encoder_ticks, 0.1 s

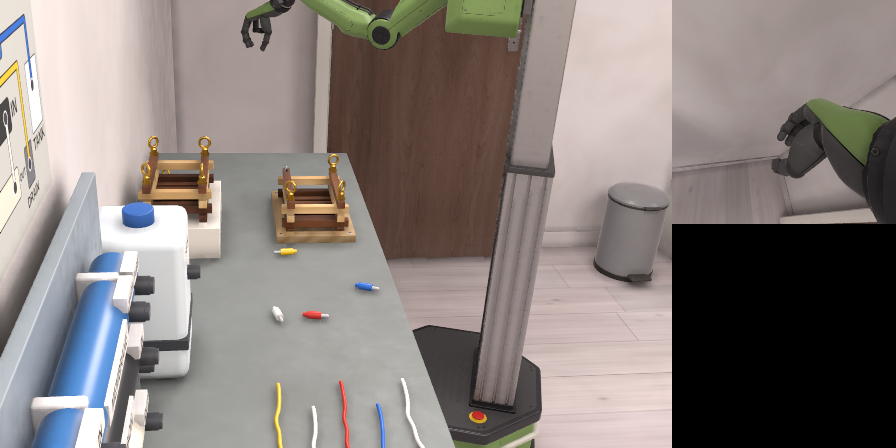R joints 41 12 74 -74 11, 699 -291 234, 9 -6 -99, 95 -28 10, 30, tips 15 24 124, 24 69 125, 6 69 126, -10 40 66. Torso joints 871. Base. Camera 7 1956 784, 17 -89 -43, -98 -21 5
2513,2188,2894,1209,2176,30,15,24,124,24,69,125,6,69,126,-10,40,66,871,0,0,2048

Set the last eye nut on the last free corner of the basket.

2514,2187,2893,1209,2176,30,15,24,124,24,69,125,6,69,126,-10,40,66,871,0,0,2129
